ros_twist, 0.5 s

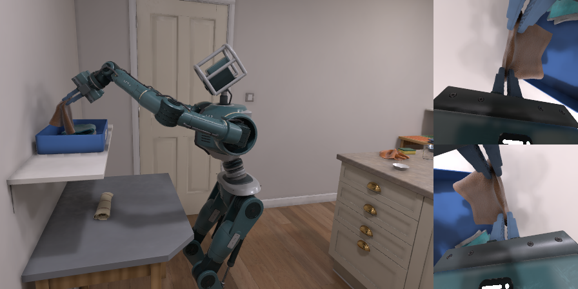R 687 -53 1296, 82 18 -54, 55 -3 83, 8. L 692 38 1293, 80 -21 -56, -57 1 -82, 8. Base. Camera 532 1320 1426, -33 -91 -24, -94 33 4

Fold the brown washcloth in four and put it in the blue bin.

right_twist: {linear: {x: 0.078, y: 0.000, z: -0.087}, angular: {x: 0.00, y: 0.06, z: 0.01}}
right_gripper: {position: 0.005}
left_twist: {linear: {x: 0.076, y: -0.001, z: -0.088}, angular: {x: 0.00, y: 0.05, z: -0.01}}
left_gripper: {position: 0.005}
cmd_vel: {linear: {x: 0.000, y: 0.000}, angular: {z: 0.000}}
